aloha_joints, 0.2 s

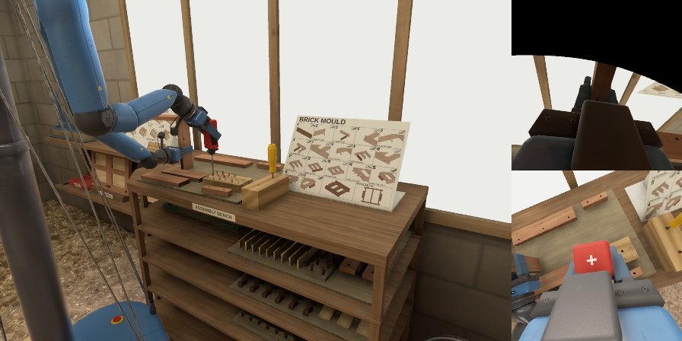R joints -35 0 102 -18 -61 26, 520 21 214, 68 14 -72, 21 -98 0, 46. L joints 0 -2 51 -143 -48 -26, 515 315 106, 90 44 0, -44 90 -1, 22. Torso joints 845. Base. Camera 32 -1132 455, 48 82 -30, 86 -51 -3
[0.001, -0.042, 0.888, -2.500, -0.834, -0.459, 0.24, -0.617, -0.007, 1.781, -0.320, -1.069, 0.455, 0.49, 0.845, 0.000, 0.000, 0.000]

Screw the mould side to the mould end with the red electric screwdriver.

[0.002, -0.044, 0.891, -2.498, -0.830, -0.473, 0.00, -0.620, -0.009, 1.770, -0.325, -1.058, 0.463, 0.39, 0.845, 0.000, 0.000, 0.000]
